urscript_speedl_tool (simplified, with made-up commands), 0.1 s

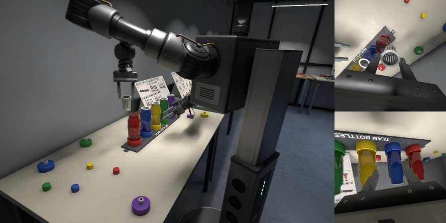R 5 400 1021, -82 58 6, -2 6 -100, 66. L -193 253 896, 0 100 -1, -99 0 -15, 52. Base. Camera 537, 2 34 94, 100 -4 0

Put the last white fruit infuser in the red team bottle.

right: speedl(in_tool([-0.006, 0.030, 0.050, 0.01, -0.13, 0.01]), a=5)
right: rq_move(102)
left: speedl(in_tool([-0.010, -0.050, -0.003, 0.03, 0.03, 0.04]), a=5)
left: rq_move(158)
set_base([0.000, 0.000, 0.00])
